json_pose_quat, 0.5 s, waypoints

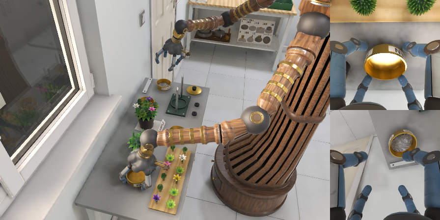R 686 -279 167, 27 -14 -95, 92 33 22, 115, tips 0 -67 179, 67 0 179, 0 67 179, -67 0 179. L 779 546 33, 24 -5 -97, -53 83 -18, 114, tips 0 67 179, 68 0 179, 0 -67 179, -67 0 179. Camera 617 1286 1098, 4 -75 -66, -100 -6 2
{"right": {"position": [0.686, -0.279, 0.167], "rotation": [0.153, 0.577, 0.802, 0.025], "gripper": 0.115, "thumb": [0.000, -0.067, 0.179], "index": [0.067, 0.000, 0.179], "middle": [0.000, 0.067, 0.179], "ring": [-0.067, 0.000, 0.179]}, "left": {"position": [0.779, 0.546, 0.033], "rotation": [0.108, -0.285, 0.950, -0.061], "gripper": 0.114, "thumb": [0.000, 0.067, 0.179], "index": [0.068, 0.000, 0.179], "middle": [0.000, -0.067, 0.179], "ring": [-0.067, 0.000, 0.179]}}

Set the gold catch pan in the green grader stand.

{"right": {"gripper": 0.116, "index": [0.068, 0.000, 0.179], "middle": [0.000, 0.068, 0.179], "ring": [-0.068, 0.000, 0.179]}, "left": {"position": [0.779, 0.546, 0.034], "rotation": [0.109, -0.285, 0.950, -0.060], "gripper": 0.084, "thumb": [0.000, 0.053, 0.179], "index": [0.054, 0.000, 0.179], "middle": [0.000, -0.053, 0.179], "ring": [-0.054, 0.000, 0.179]}}
